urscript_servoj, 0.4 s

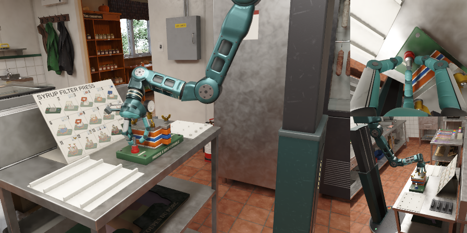R joints -16 15 92 41 -97 108, 443 178 74, 0 2 -100, 12 -99 -2, 32, tips 0 -25 152, 21 12 153, -21 12 152. Torso joints 830. Base. Camera -231 902 435, 53 -80 -27, -84 -54 -4
servoj([-0.2706, 0.2701, 1.6085, 0.7161, -1.6988, 1.8847])
rq_move(200)
set_thumb([0.000, -0.025, 0.152])
set_index([0.021, 0.012, 0.153])
set_middle([-0.021, 0.012, 0.152])
set_torso([0.830])
set_base([0.000, 0.000, 0.0000])

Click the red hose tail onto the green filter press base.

servoj([-0.3343, 0.3283, 1.7115, 0.7175, -1.7811, 2.0364])
rq_move(193)
set_thumb([0.000, -0.026, 0.152])
set_index([0.023, 0.013, 0.153])
set_middle([-0.023, 0.013, 0.153])
set_base([0.000, 0.000, 0.0003])
